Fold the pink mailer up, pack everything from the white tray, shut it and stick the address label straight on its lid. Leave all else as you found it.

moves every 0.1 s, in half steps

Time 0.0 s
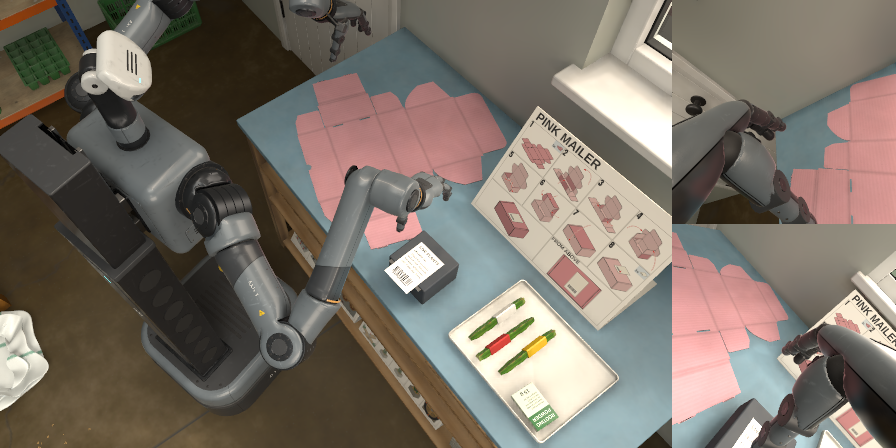C559 R526771422500600499564501577096t517487622i529606624m506607625r482607621e459771348 L492749529501600500436501423096t517513622i529394623m506393625r482393621e391713536

hold
B497500495
B491500482
L499498496 B482501465
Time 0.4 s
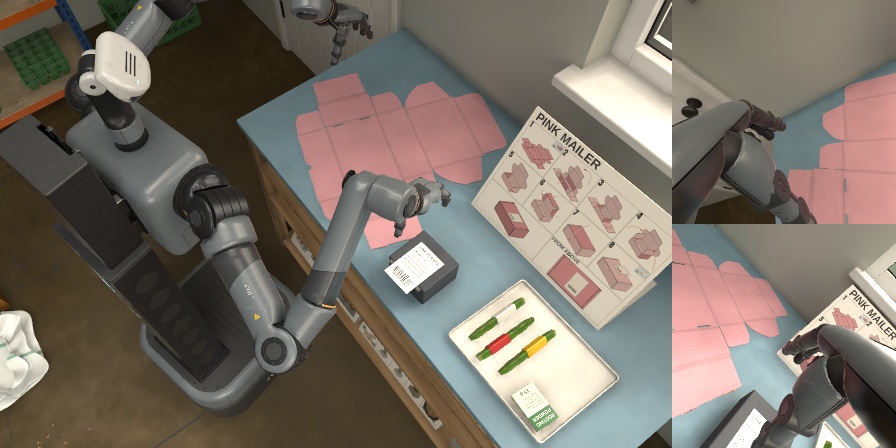C559 R525771419500600499565501576096t517487622i529606623m506607625r482607621e457770345 L493750526501600500435500424096t517513622i529394623m506393625r482393621e391714534

R497498491 B474501448
B469502438
L499496493 B466502434
B466502435
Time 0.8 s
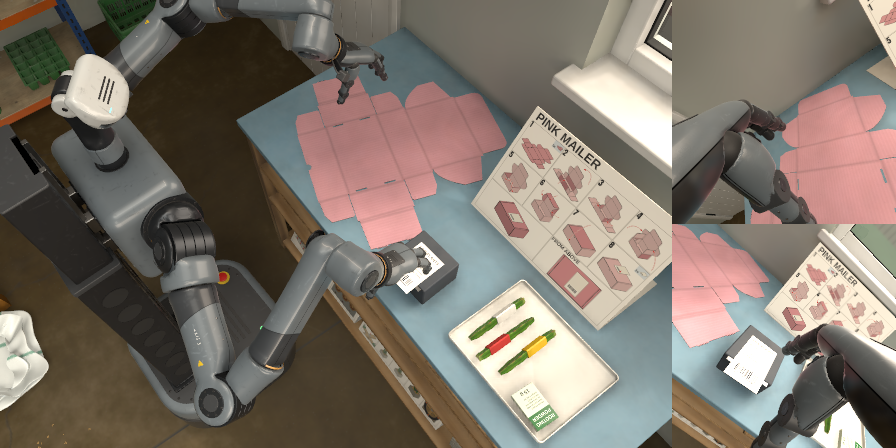C559 R508771377499600499579501561096t517487622i529606623m506607625r482607621e431771323 L499749488501600500421501439096t517513622i529394623m506393625r482393621e401713520

R499498501 B469502440
B473502449
B480501463
R501500504 L500502506 B488500481
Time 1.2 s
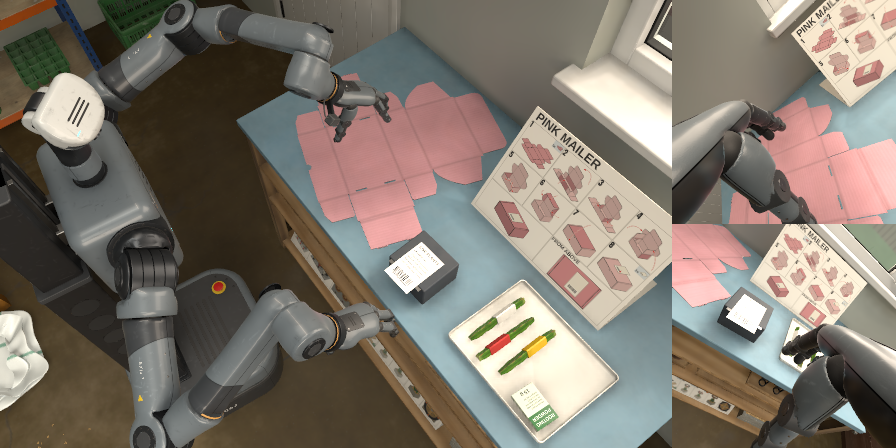C559 R491771350500600500587500549096t517487622i529606623m506607625r482607621e404771307 L498749462501600501413501451096t517513622i529394623m506393625r482393621e407713506

B500500492
R505502509 L504504510 B514500486
R505502506 B530499468
B543498449
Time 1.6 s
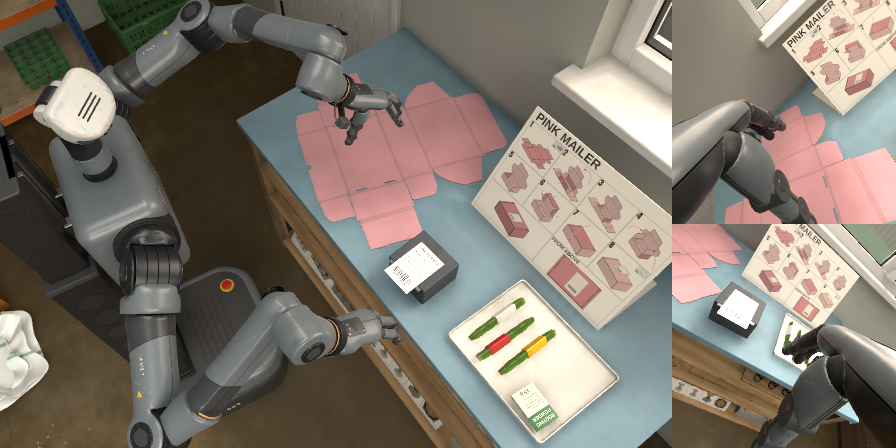C559 R494771347500600499590501544096t517487622i529606623m506607625r482607621e404771307 L508749458501600500410501456096t517513622i529394623m506393625r482393621e416713507

R506504495 L507504493 B551497439
B553497439
B550497445
B540498457
